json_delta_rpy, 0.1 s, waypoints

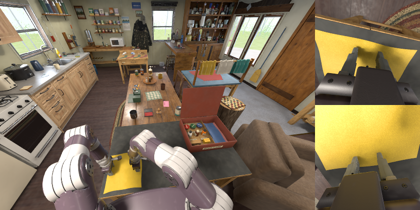R 366 97 22, -1 0 -100, 100 2 -1, 46. L 366 291 23, -1 0 -100, 100 3 -1, 46. Base. Camera 28 -9 894, 77 -10 -63, -13 -99 0

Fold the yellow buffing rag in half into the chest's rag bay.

{"right": {"position": {"x": 0.5, "y": -0.3, "z": -5.1}, "rotation": {"roll": 0.1, "pitch": -0.1, "yaw": 0.0}}, "left": {"position": {"x": -0.1, "y": -0.1, "z": -4.9}, "rotation": {"roll": 0.1, "pitch": -0.2, "yaw": 0.0}}, "base": {"forward": 0.2, "left": -0.2, "turn_left": 0.0}}
